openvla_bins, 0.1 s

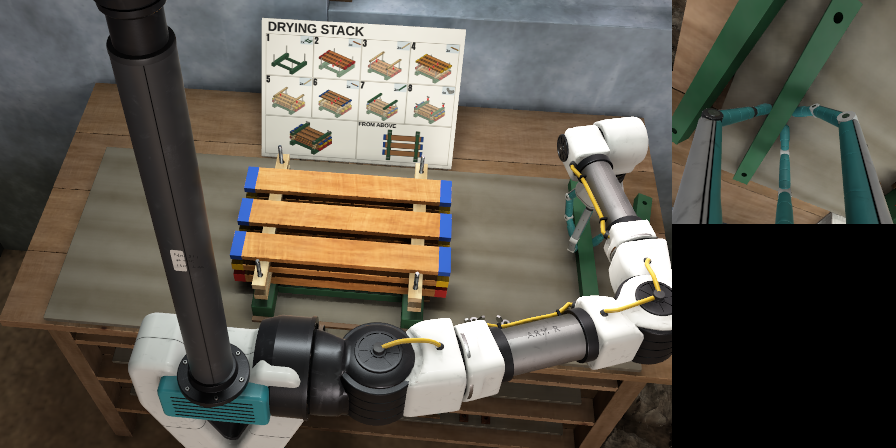R 487 33 1548, 2 60 80, -99 -7 7, 30, tips 0 -27 199, 16 10 197, -15 11 197. Base. Camera 1302, -1 -59 -81

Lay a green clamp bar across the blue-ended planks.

128 124 123 128 128 128 22 128 128 128 128 128 128 128 128 128 128 128 128
